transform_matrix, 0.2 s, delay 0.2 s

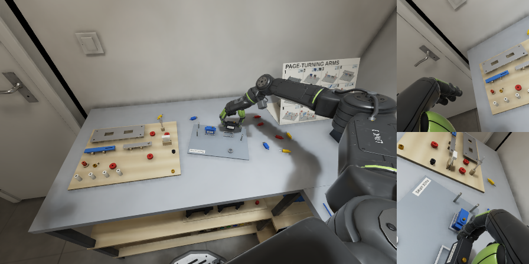R 532 -382 78, -6 2 -100, 57 82 -1, 44, tips 15 17 124, 23 77 125, 7 75 125, -10 43 56, -22 42 51. L 378 273 375, 0 0 -100, -100 0 0, 96, tips 15 12 123, 21 -106 124, 4 -106 125, -13 -107 122, -28 -104 102. Base. Head -23 46. Camera 96 -32 579, 64 -27 -72, -39 -92 0
right matrix: -0.821 0.568 -0.057 0.532 0.568 0.823 0.023 -0.382 0.060 -0.014 -0.998 0.078; gripper: 0.044; thumb: 0.015 0.017 0.124; index: 0.023 0.077 0.125; middle: 0.007 0.075 0.125; ring: -0.010 0.043 0.056; little: -0.022 0.042 0.051
left matrix: 0.002 -1.000 -0.001 0.378 -1.000 -0.002 -0.001 0.273 0.001 0.001 -1.000 0.375; gripper: 0.096; thumb: 0.015 0.012 0.123; index: 0.021 -0.106 0.124; middle: 0.004 -0.106 0.125; ring: -0.013 -0.107 0.122; little: -0.028 -0.104 0.102
base: 0.000 0.000 0.000
head: -0.400 0.798

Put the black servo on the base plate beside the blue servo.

right matrix: -0.845 0.532 -0.059 0.528 0.532 0.847 0.021 -0.382 0.061 -0.014 -0.998 0.059; gripper: 0.029; thumb: 0.016 0.028 0.122; index: 0.023 0.071 0.125; middle: 0.006 0.071 0.124; ring: -0.011 0.043 0.056
left matrix: 0.002 -1.000 -0.001 0.378 -1.000 -0.002 0.000 0.272 0.000 0.001 -1.000 0.375
